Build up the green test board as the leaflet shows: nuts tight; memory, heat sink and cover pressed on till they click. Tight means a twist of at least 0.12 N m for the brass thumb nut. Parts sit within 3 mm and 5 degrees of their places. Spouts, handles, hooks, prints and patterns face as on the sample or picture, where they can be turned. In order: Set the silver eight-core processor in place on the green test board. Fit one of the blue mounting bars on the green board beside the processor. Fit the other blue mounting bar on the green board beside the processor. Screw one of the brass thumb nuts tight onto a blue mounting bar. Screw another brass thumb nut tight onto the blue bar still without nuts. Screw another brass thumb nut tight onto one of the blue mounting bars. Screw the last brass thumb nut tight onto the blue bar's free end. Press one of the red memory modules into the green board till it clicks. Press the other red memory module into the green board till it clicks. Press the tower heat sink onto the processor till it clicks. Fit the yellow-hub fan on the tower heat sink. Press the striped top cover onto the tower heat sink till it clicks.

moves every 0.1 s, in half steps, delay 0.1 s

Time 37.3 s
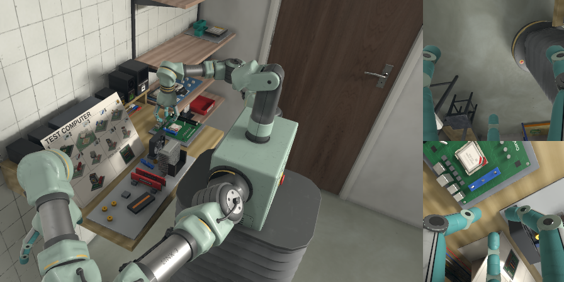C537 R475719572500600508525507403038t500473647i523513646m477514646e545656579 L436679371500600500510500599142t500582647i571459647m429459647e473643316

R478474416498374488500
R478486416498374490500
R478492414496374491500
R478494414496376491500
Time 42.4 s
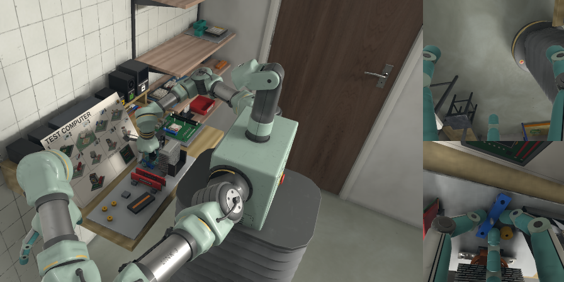C537 R463749529504600505562493578021t500481647i515509647m484510647e515665565 L436679371500600500510500599142t500582647i571459647m429459647e473643315

Rt500509496i492495495m510494495
Rt500511495i490493494m511493494
Rt500510496i491493495m508494496
Ri493493496m505494497
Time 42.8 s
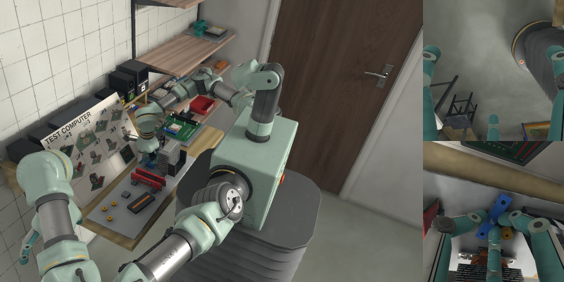C537 R463749529504600505562493578015t500482646i512508645m489509645e515665565 L436679371500600500510500599142t500582647i571459647m429459647e473643315

hold
Ri495493496
hold
hold
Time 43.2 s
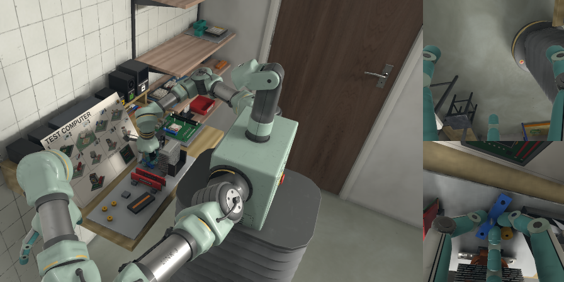C537 R463749529504600505562493578015t500482647i511508645m489508645e515665565 L436679371500600500510500599142t500582647i571459647m429459647e473643315

R503476501i496493497m504493498
R503450501
R503412507
R508386514499498503500
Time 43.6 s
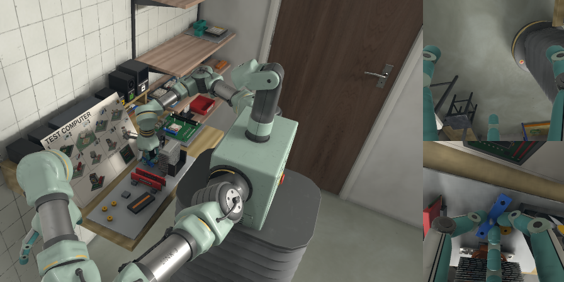C537 R463745529504600505562493578015t500482647i512508645m488508646e515663566 L436679371500600500510500599142t500582647i571459647m429459647e473643315

R513368527
R518368540498496501500
R528394568498494501500i496492497m503493497
R537426595498492501500
